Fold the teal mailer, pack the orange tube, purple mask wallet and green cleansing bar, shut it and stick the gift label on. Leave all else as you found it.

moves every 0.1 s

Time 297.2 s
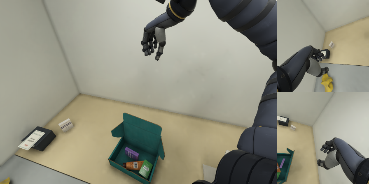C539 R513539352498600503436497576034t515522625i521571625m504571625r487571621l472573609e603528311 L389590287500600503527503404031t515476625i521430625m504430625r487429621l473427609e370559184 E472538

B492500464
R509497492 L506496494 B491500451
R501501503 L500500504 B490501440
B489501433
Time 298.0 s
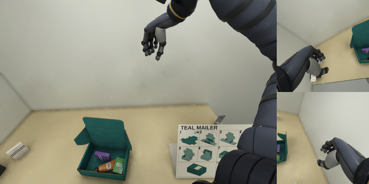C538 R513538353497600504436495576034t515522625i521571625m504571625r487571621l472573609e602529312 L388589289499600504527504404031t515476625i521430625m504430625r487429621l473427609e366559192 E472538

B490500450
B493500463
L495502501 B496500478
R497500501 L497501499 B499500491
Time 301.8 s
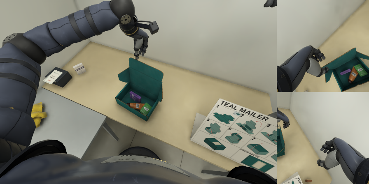C558 R582531327500600505491495599034t515522625i521571625m504571625r487571621l472573609e631521246 L501593359492599488446486417029t516475625i521431625m504431625r488430621l473428609e415558321 E507558

hold
hold
L500509500t499497500i500503500m500503500r500503500l500503500
L501518499t500494499i500502500m500501500r500506500l500506500
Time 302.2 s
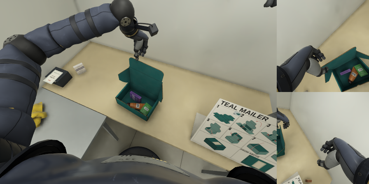C558 R582531327500600505491495599034t515522625i521571625m504571625r487571621l472573609e631521247 L501595359492599488446486417027t515474625i521433625m504432625r488432621l473430609e415558321 E507558

L500520499t500496500i500503500m500503500r500502500l500503500
L499516500t500495500i500505500m500505500r500504500l500505500
L499511500500500499500r500504500l500504500
L500507500t500496500i500505500m500505500l500504500
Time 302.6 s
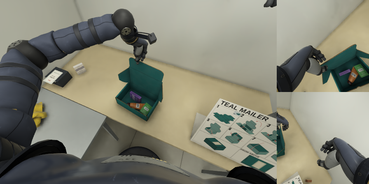C558 R582531327500600505491495599034t515522625i521571625m504571625r487571621l472573609e631522247 L501602359493599488446486417016t515468625i521438625m504437625r487437621l473436609e415562320 E507558

L500504499t500495500i500505500m500505500r500504500l500504500
L500504500t500495500i500505500m500505500r500504500l500504500
L500503500t500495500i500505500m500505500r500504500l500504500
L500502500t500495500i500506500m500506500r500504500l500504500
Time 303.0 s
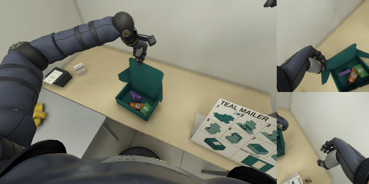C558 R582531327500600505491495599034t515522625i521571625m504571625r487571621l472573609e631522247 L501603359493599488446486417005t515463625i521443626m504443626r487442621l473440609e414563320 E507558

L500502500t500495500i500506500m500506500r500504500l500504500
L500502500t500495500i500506500m500506500r500504500l500504500
L500502500t500494498i500503499m500501499r500508500l500507500
L499502499501500500500t501485494i499506497m500502498
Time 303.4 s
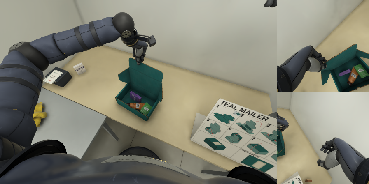C558 R582531327500600505491495599034t515522625i521571625m504571625r487571621l472573609e631522247 L501603359493599488446487417000t515462625i521447626m504447626r487446621l472445609e414564320 E507558

L497503497505500497500t502478490i499510495m501503497
L495503494509500494500t503476490i499508496r501503499e481504491
L493503491512500492500t503477490i499507496r501503499
L492505489514500491500t502478491i499507496
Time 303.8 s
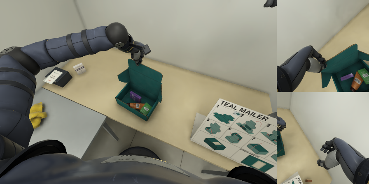C558 R582531327500600505491495599034t515522625i521571625m504571625r487571621l472573609e631522247 L500604357501600501445501416000t515461625i521449626m505448624r487449622l473449609e408565317 E507558

L492507488515500491500i500507496r500504498
L491509488514499490500
L491512488514499490500t503479491i500509495r501505498
L491514488514500490500
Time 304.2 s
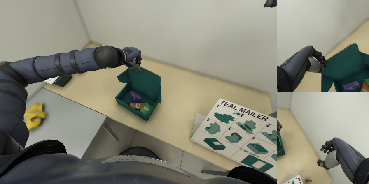C558 R582531327500600505491495599034t515522625i521571625m504571625r487571621l472573609e631522247 L497605353517595526448531421000t515459624i522447626m505446625r487447623l473449609e397572309 E507558

L491517488514500490500
L492520489514499490500t502481492i498511495m500505498r501506498
L493522491513499490500
L494525493513499491500
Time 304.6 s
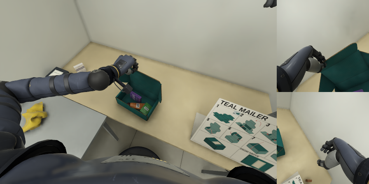C558 R582531327500600505491495599034t515522625i521571625m504571625r487571621l472573609e631522248 L494608349530583547454556431000t515458623i521446625m504445625r487446623l473449609e389582298 E507558

L495526494513499491500e491527470
L496523495513500490500e493526470
L496520495514500490500e496527469
L495520495514499490500e500528469
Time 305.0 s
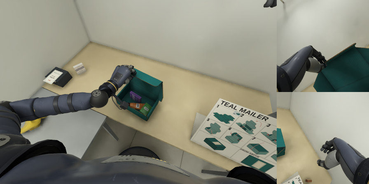C558 R582531327500600505491495599034t515522625i521571625m504571625r487571621l472573609e631522247 L493614346540569561462573443000t515460624i520446625m504446625r487447623l473449609e386593284 E507558

L496520497514499490500e504527472
L498521499514500490500e508526476
L498522500514500490500e511523481
L499522500514500490500
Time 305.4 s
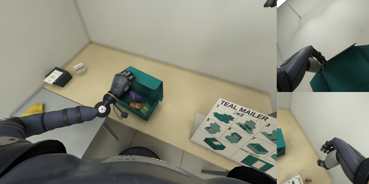C558 R582531327500600505491495599034t515522625i521571625m504571625r487571621l472573609e631522247 L492621345549544575476590464000t515460624i520446625m504445625r487447623l473449609e388604274 E507558

L499520501512500491500
L500517500510500493500
L500512500505500496500i500510496r501504498
L500506501t501484493i500508497m500504498r500503499
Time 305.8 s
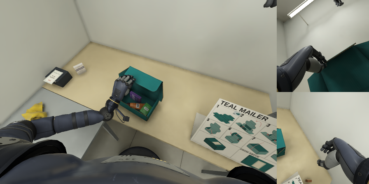C558 R582531327500600505491495599034t515522625i521571625m504571625r487571621l472573609e631522247 L492625345552529580484596476000t515461624i521446625m504445625r487447623l473449609e393609273 E507558

L499499500493500503500t500494498i500503499m500502499r500501500
L498492499487500508500t500501500i499499500m500499500r500499500l500499500
L497487498484500510500t500502500i499498500m500498500r500498500l500497500
L497485498483500510500t500502500i499497500m500496500r500496500l500496500
